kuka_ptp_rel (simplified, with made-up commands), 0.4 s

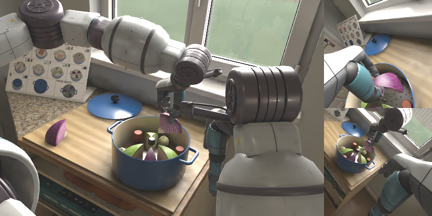R joints 34 66 44 131 -87 105 -170, 450 -452 296, 1 0 -100, 92 39 1, 119, tips 21 -14 152, 30 130 154, 6 130 154. L joints 138 -7 -101 77 88 -111 140, 708 -214 208, -1 -1 -100, -46 -89 1, 10, tips 22 -36 153, 23 -78 155, 9 -56 79. Torso joints 398. Base. Camera -23 -551 672, 79 39 -48, 48 -87 9

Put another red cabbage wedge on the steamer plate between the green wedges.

R: PTP_REL {A1 0.12, A2 0.04, A3 0.24, A4 0.13, A5 0.20, A6 0.16, A7 0.15}
L: PTP_REL {A1 -5.68, A2 -0.04, A3 -0.02, A4 0.98, A5 -5.04, A6 0.02, A7 2.21}
L: GRIP(0.0)
